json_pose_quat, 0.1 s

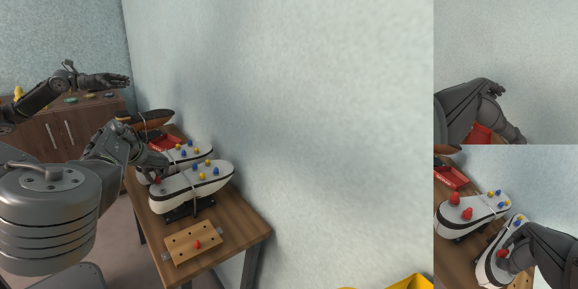R 438 -216 136, 0 0 -100, 100 4 0, 10, tips 12 25 104, 13 56 105, 6 38 53, -8 34 49, -18 34 44. L 497 202 301, 51 -85 -9, -86 -52 2, 81, tips 13 10 103, 18 -89 104, 3 -89 105, -11 -90 102, -24 -88 86. Base. Camera 238 -736 592, 53 66 -53, 79 -61 3
{"right": {"position": [0.438, -0.216, 0.136], "rotation": [0.000, 0.691, 0.723, 0.001], "gripper": 0.010, "thumb": [0.012, 0.025, 0.104], "index": [0.013, 0.056, 0.105], "middle": [0.006, 0.038, 0.053], "ring": [-0.008, 0.034, 0.049], "little": [-0.018, 0.034, 0.044]}, "left": {"position": [0.497, 0.202, 0.301], "rotation": [0.339, 0.647, -0.356, 0.583], "gripper": 0.081, "thumb": [0.013, 0.010, 0.103], "index": [0.018, -0.089, 0.104], "middle": [0.003, -0.089, 0.105], "ring": [-0.011, -0.090, 0.102], "little": [-0.024, -0.088, 0.086]}, "base": [0.000, 0.000, 0.000]}

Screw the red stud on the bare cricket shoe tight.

{"right": {"position": [0.439, -0.216, 0.136], "rotation": [0.000, 0.670, 0.742, 0.001], "gripper": 0.012, "thumb": [0.012, 0.023, 0.104], "index": [0.013, 0.057, 0.105], "middle": [0.006, 0.036, 0.057], "ring": [-0.008, 0.034, 0.051], "little": [-0.018, 0.034, 0.045]}, "left": {"position": [0.496, 0.202, 0.301], "rotation": [0.338, 0.646, -0.357, 0.584]}}
